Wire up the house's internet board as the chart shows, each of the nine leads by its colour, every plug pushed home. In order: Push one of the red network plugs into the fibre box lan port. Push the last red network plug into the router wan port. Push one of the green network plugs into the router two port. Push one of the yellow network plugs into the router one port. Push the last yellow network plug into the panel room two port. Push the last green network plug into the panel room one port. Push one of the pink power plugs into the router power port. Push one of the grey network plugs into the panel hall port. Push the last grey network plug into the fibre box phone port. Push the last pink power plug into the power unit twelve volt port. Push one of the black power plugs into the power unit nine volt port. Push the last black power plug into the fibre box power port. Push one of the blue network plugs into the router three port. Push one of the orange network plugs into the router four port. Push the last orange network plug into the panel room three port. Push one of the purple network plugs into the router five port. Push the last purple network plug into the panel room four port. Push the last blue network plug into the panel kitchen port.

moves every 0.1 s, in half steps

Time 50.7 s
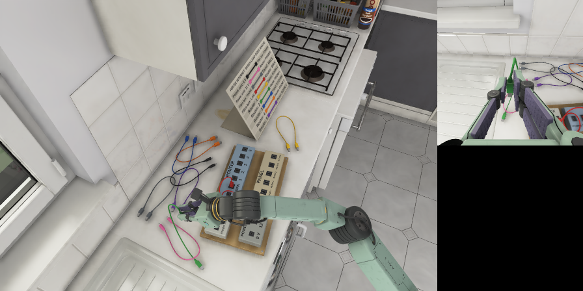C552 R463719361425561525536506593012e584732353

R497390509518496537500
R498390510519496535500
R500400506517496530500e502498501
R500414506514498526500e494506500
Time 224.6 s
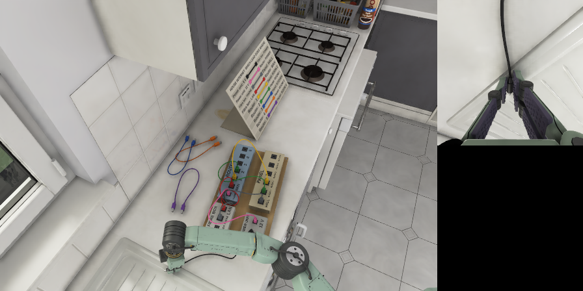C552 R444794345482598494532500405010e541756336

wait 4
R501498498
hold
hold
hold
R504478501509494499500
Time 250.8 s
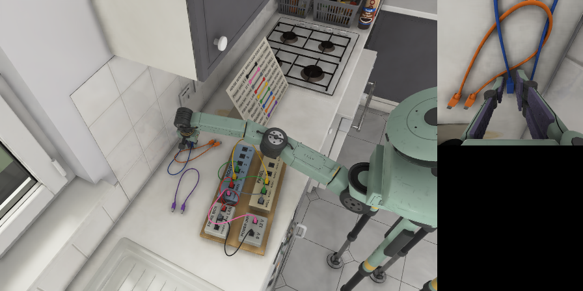C552 R453795485500597525406491534020e539750447

R500500500500500500500
hold
hold
hold
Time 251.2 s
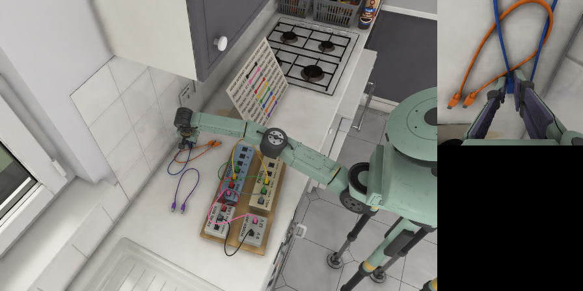C552 R453795485500597525406491534013e539750447

hold
hold
hold
hold
R500488500
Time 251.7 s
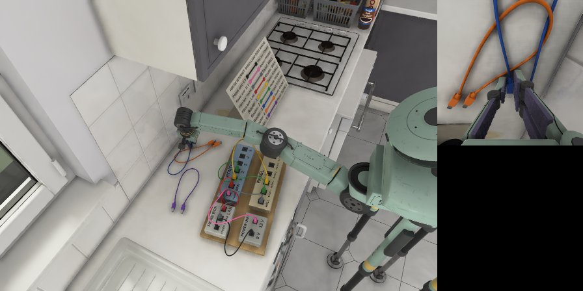C552 R453795485500597525406491534012e539750447

R500474500
R505452498
R513436494
R525428490499500504500
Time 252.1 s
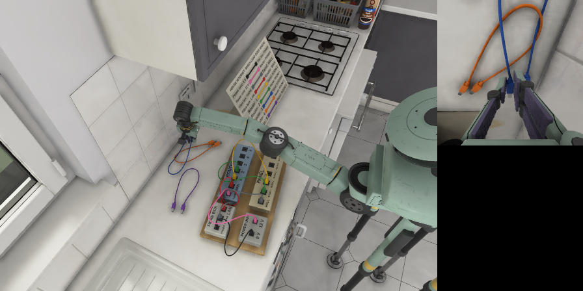C552 R455784484500597525406491534012e539746444

R541430487498502506500
R555430490496504511500
R565428490490506522500
R577424494487508529500
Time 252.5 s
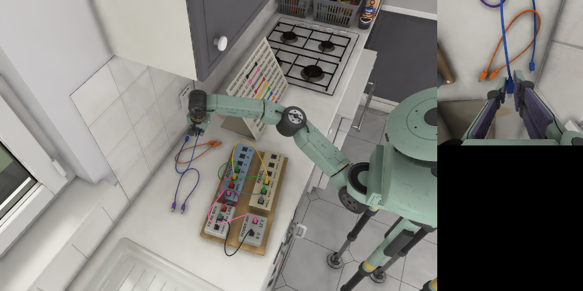C552 R466769481488597522409480537012e556736461

R587420502488508534500
R588422505486508533500e633482572
R589428503486508531500e626494557
R590428499486510533500
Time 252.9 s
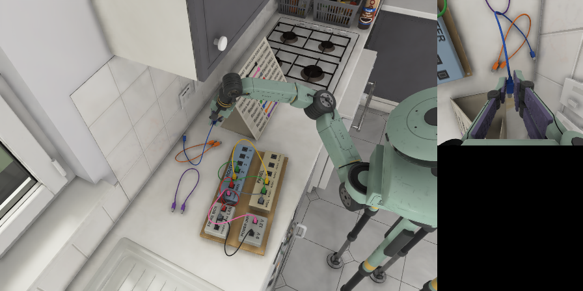C552 R485753481466593516419462545012e585731476

R589428490488508534500
R587428483488508534500
R586426476488508534500
R572424473486508531500
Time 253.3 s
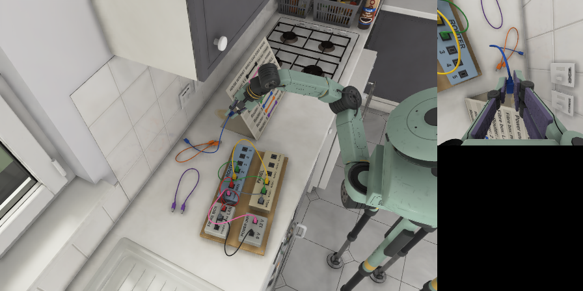C552 R503737477445582512433447553012e611732482

R553416477486508531500
R530410483488508532500
R497416497489506530500
R473424505490506528500
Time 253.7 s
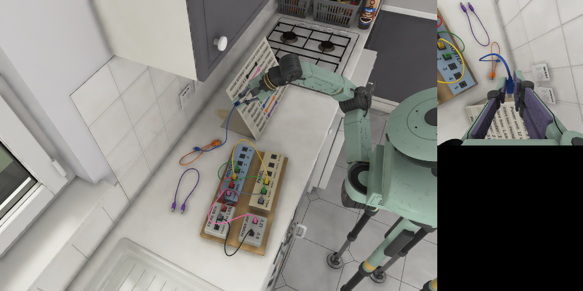C552 R507719475428569509449439561012e620733482

R458436510491506524500
R453446511494506523500
R452452510494506523500
R450456507494506523500
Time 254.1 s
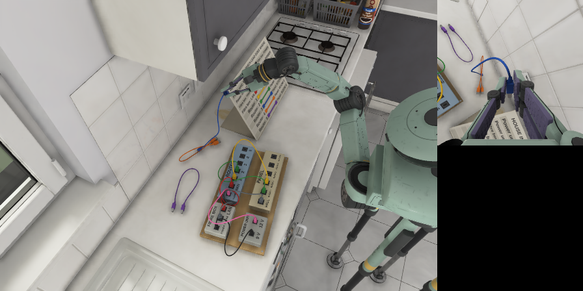C552 R497708477419557509462435566012e615731482

R449458505494506523500
R450460503494506523500
R447458500494506523500
R446458495494506523500
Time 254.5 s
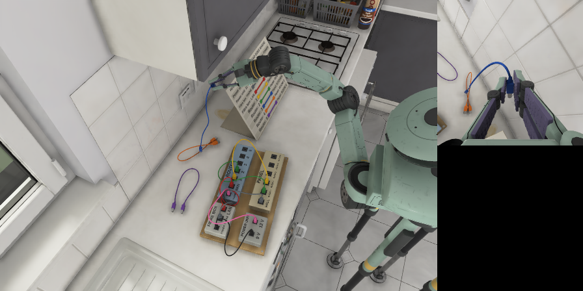C552 R486699477411544510475434571012e609731481

R447460487494506523500
R448460479494506523500
R453462472494506523500e468498495
R455464466494504523500e456512499
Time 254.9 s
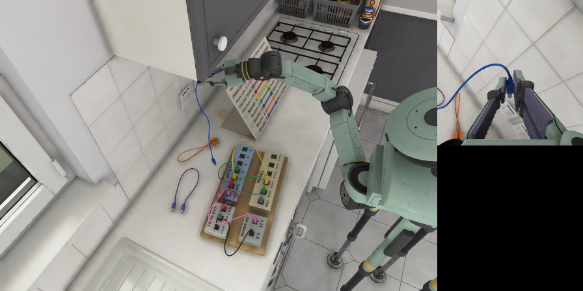C552 R475691473405530512489434575012e602730480

R456466464494504521500e451516499
R463470467495506519500e463504495
R474476473496504516500
R483484481497502509500
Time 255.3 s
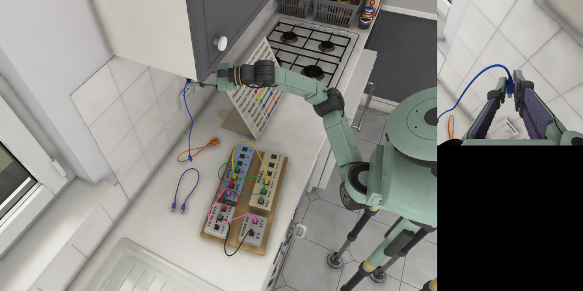C552 R468685466403518514499436577012e594731479

hold
R498498499499500502500
R502500501
hold
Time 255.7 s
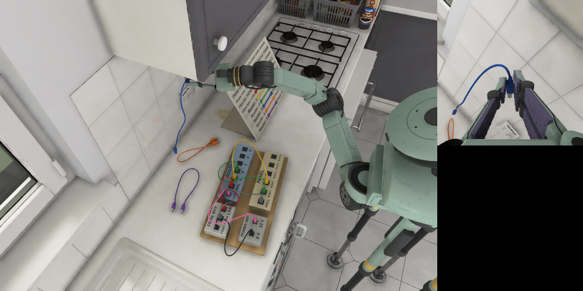C552 R467684466403517514500437577012e593731479

hold
hold
hold
hold
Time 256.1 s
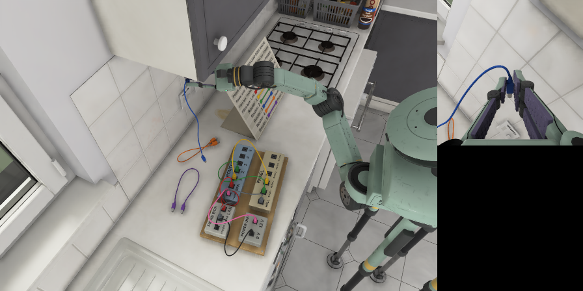C552 R467684466403517514500437577012e593731479

hold
hold
hold
hold
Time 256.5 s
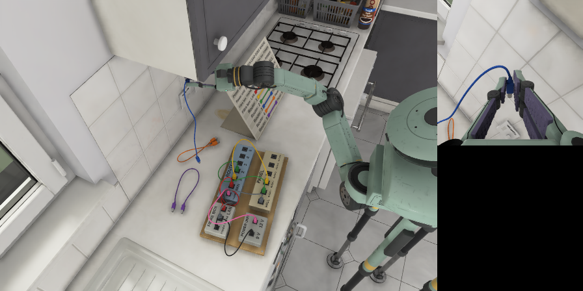C552 R467684466403517514500437577012e593731479

hold
hold
hold
hold
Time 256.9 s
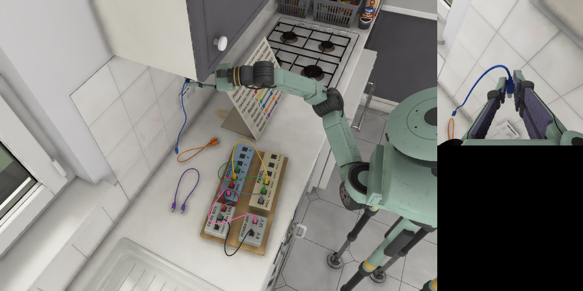C552 R467684466403517514500437577012e593731479

hold
hold
hold
hold
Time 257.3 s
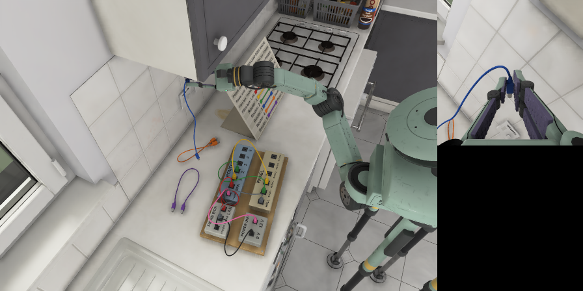C552 R467684466403517514500437577012e593731479

hold
hold
hold
hold
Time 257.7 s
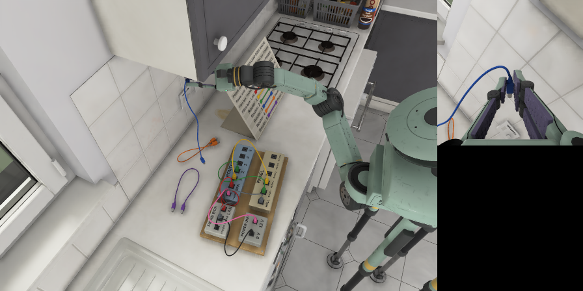C552 R467684466403517514500437577012e593731479

hold
hold
hold
hold
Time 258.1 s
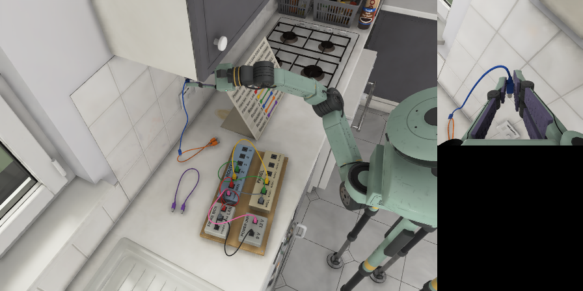C552 R467684466403517514500437577012e593731479

hold
hold
hold
hold
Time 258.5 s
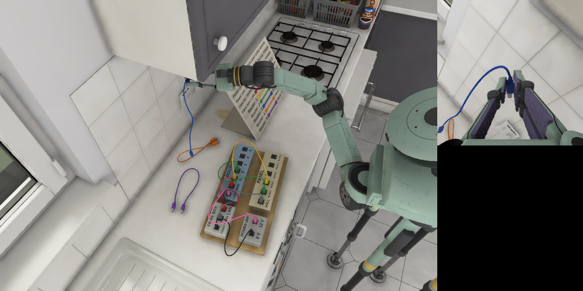C552 R467684466403517514500437577012e593731479

hold
hold
hold
hold
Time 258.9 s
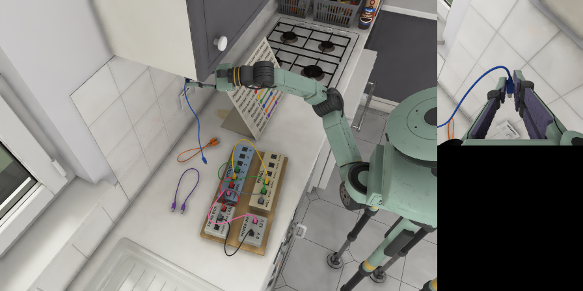C552 R467684466403517514500437577012e593731479

hold
hold
hold
hold
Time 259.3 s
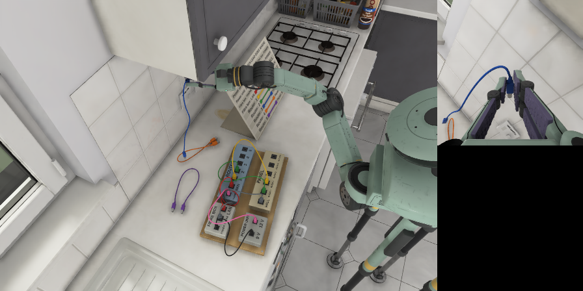C552 R467684466403517514500437577012e593731479

hold
hold
hold
hold
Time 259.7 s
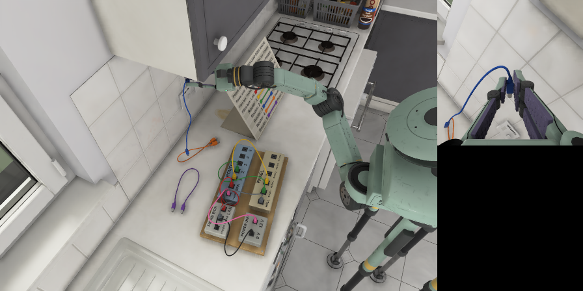C552 R467684466403517514500437577012e593731479

hold
hold
hold
hold
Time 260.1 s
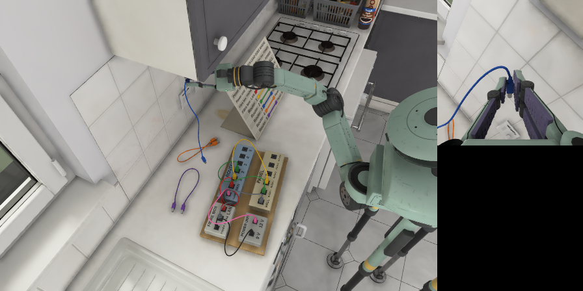C552 R467684466403517514500437577012e593731479

hold
hold
hold
hold
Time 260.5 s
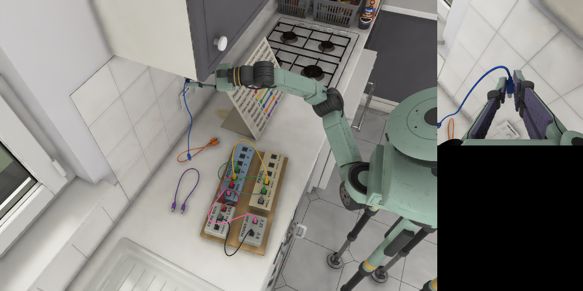C552 R467684466403517514500437577012e593731479

hold
hold
hold
hold
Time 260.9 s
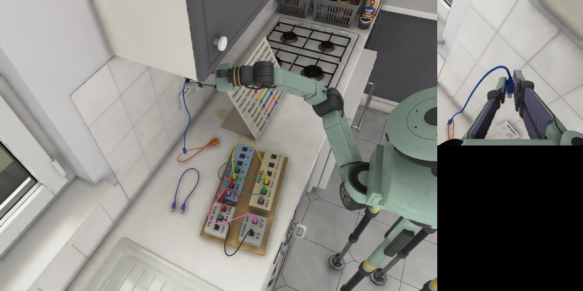C552 R467684466403517514500437577012e593731479

hold
B500502500
B498507500
B496514500
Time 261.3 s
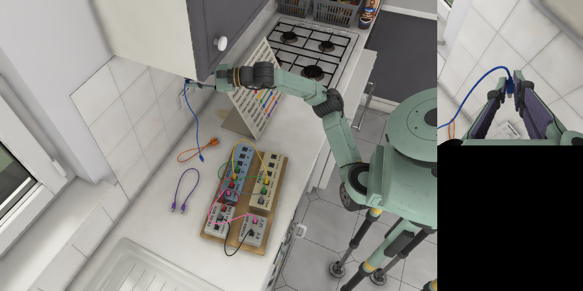C552 R467685464403518514500437577012e593731478

B494521500
B493526500
B492531500
B491536500
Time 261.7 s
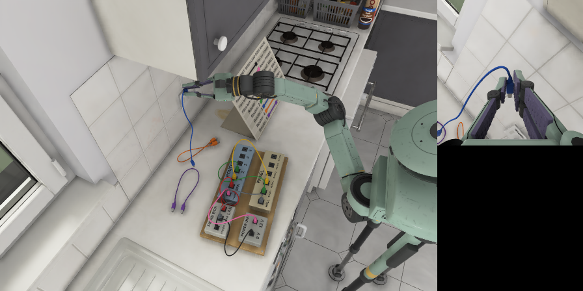C552 R466685452403517514500437577012e592731467

B490540500
B490540501
B489541501
B489541500
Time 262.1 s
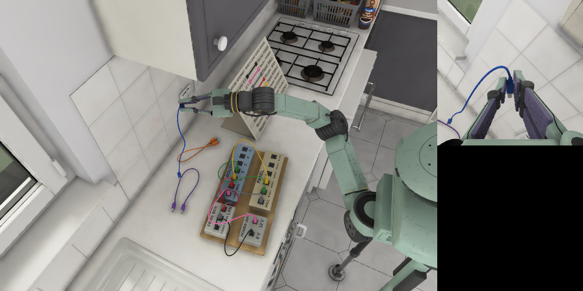C552 R464685434403517514500437577012e591731449

B490539500
B491536500
B492532500
B493527500
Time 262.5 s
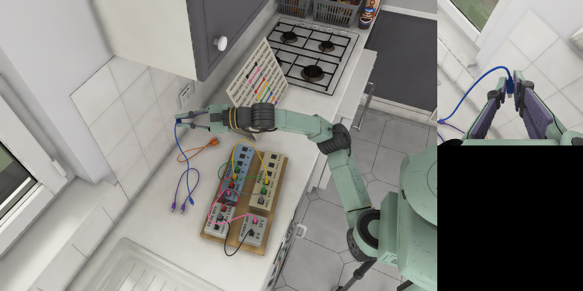C552 R463685418403517514500437577012e589731433

B494521500
B496515500
B498508500
hold
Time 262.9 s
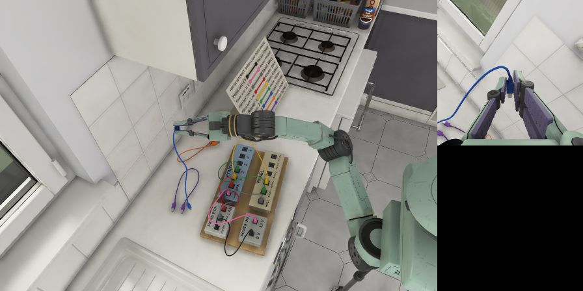C552 R462684413403517514500437577012e589731426

hold
hold
hold
hold
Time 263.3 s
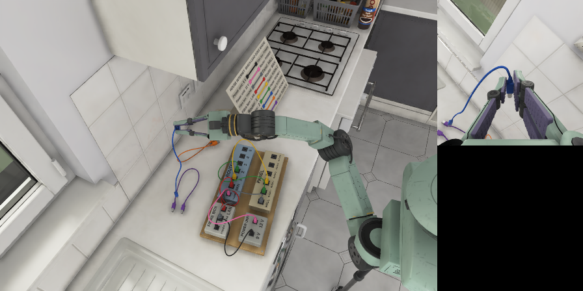C552 R463684413403517514500437577012e589731426

hold
hold
hold
hold
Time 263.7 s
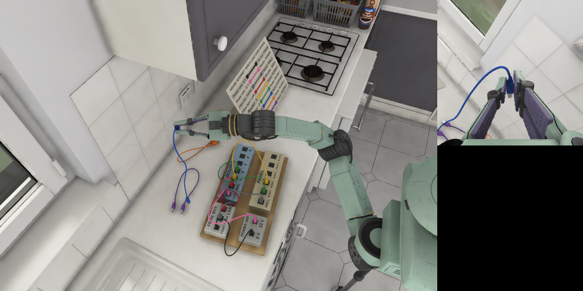C552 R463684413403517514500437577012e589731426

hold
hold
hold
hold
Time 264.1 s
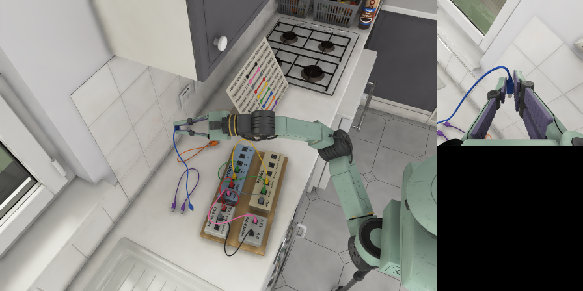C552 R463684413403517514500437577012e589731426

hold
hold
hold
hold
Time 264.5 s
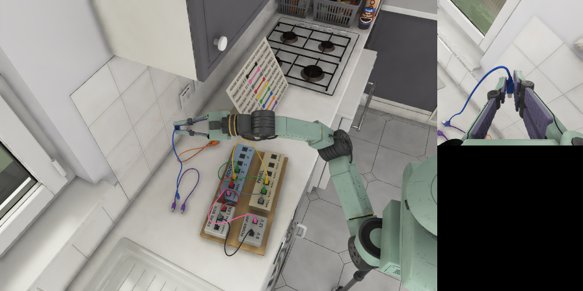C552 R463684413403517514500437577012e589731426

hold
hold
hold
hold
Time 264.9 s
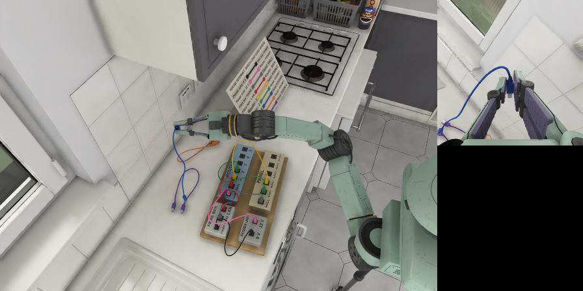C552 R463684413403517514500437577012e589731426

hold
hold
hold
hold
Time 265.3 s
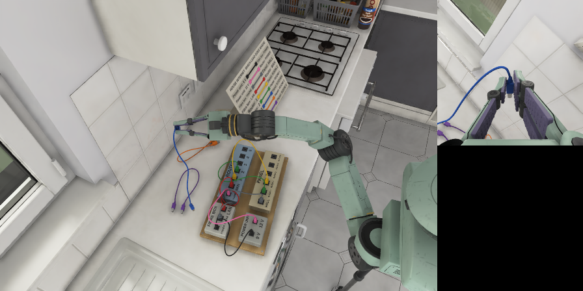C552 R463684413403517514500437577012e589731426

hold
hold
hold
hold
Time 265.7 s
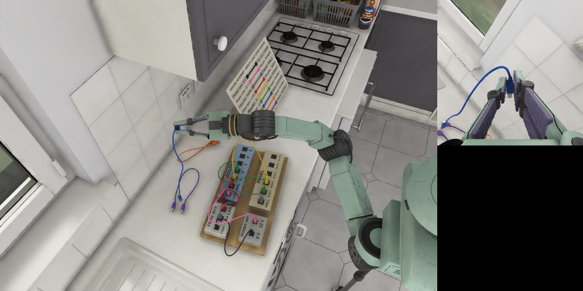C552 R463684413403517514500437577012e589731426

hold
hold
hold
hold
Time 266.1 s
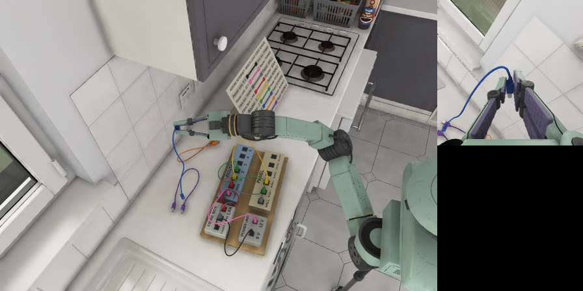C552 R463684413403517514500437577012e589731426

hold
hold
hold
hold
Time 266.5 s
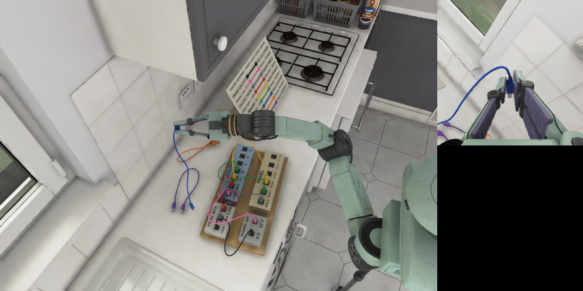C552 R463684413403517514500437577012e589731426

hold
hold
hold
hold
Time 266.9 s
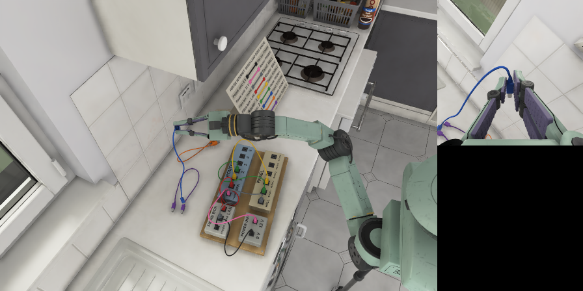C552 R463684413403517514500437577012e589731426

hold
hold
hold
hold
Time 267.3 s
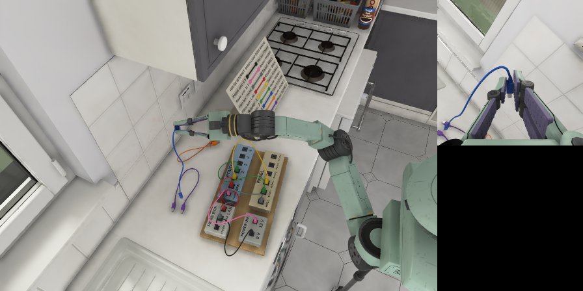C552 R463684413403517514500437577012e589731426

hold
hold
hold
hold
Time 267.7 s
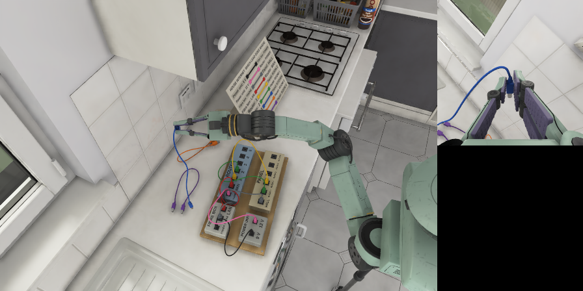C552 R463684413403517514500437577012e589731426

hold
hold
hold
hold
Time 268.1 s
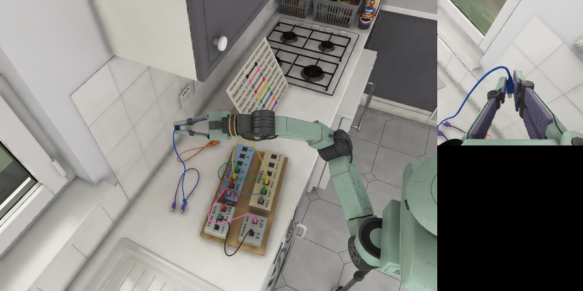C552 R463684413403517514500437577012e589731426

hold
hold
hold
hold
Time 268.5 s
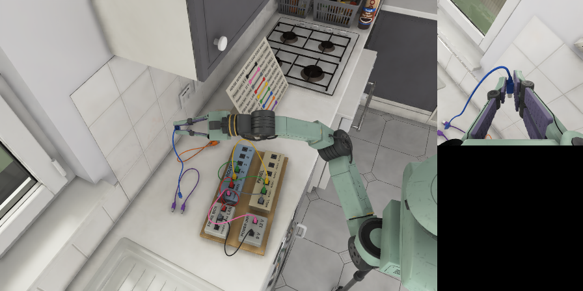C552 R463684413403517514500437577012e589731426

hold
hold
hold
hold
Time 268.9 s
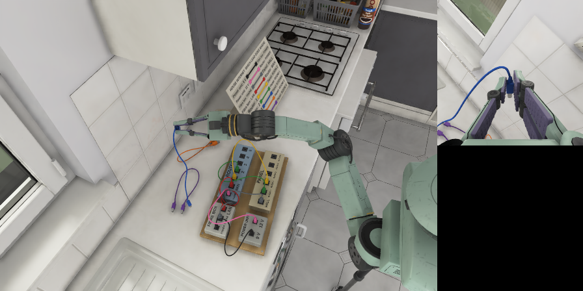C552 R463684413403517514500437577012e589731426

hold
hold
hold
hold
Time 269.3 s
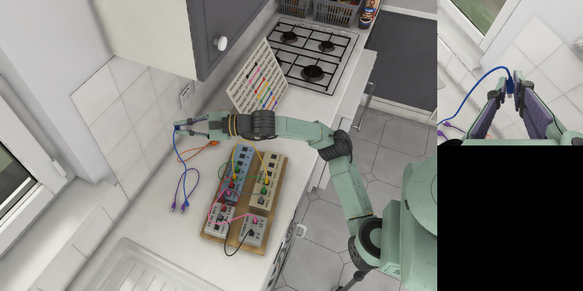C552 R463684413403517514500437577012e589731426

hold
hold
hold
hold
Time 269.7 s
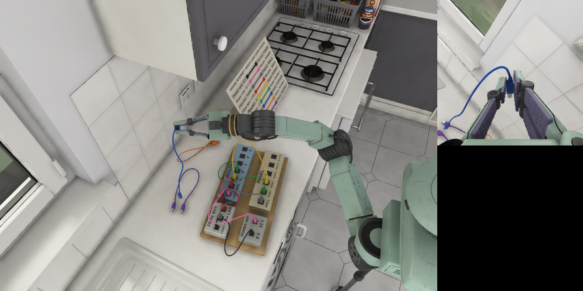C552 R463684413403517514500437577012e589731426

hold
hold
hold
hold
